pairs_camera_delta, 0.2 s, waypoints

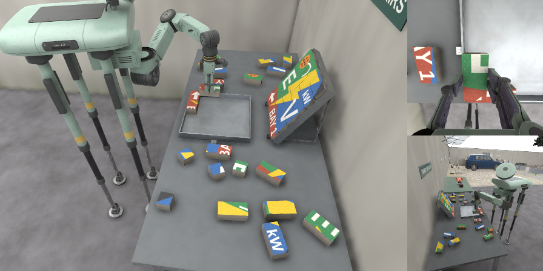R 32 -254 1325, 2 71 71, -12 70 -70, 51. Base. Camera 858, -2 -71 -71

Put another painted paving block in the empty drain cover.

position x=+0 y=+4 z=+2 grip=-8
